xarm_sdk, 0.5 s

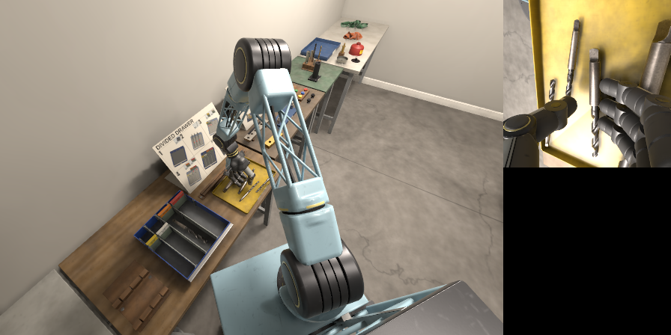R 624 -27 40, -29 -23 -93, 73 58 -37, 30, tips 0 -26 176, 30 25 179, 0 27 179, -30 28 179. Camera 11 176 941, 59 -23 -78, -36 -93 0
arm.set_servo_cartesian([623.5, -27.0, 39.6, -158.6, 0.0, 128.3])
arm.set_gripper_position(168)
arm.move_thumb(0.0, -26.0, 176.0)
arm.move_index(30.3, 25.0, 178.5)
arm.move_middle(0.0, 27.4, 179.1)
arm.move_ring(-30.3, 27.7, 179.4)

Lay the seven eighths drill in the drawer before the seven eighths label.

arm.set_servo_cartesian([663.8, -17.9, 69.7, -158.2, -0.4, 127.7])
arm.set_gripper_position(154)
arm.move_thumb(0.0, -26.4, 176.1)
arm.move_index(30.3, 24.4, 178.3)
arm.move_middle(0.0, 24.9, 178.1)
arm.move_ring(-30.3, 24.7, 178.4)
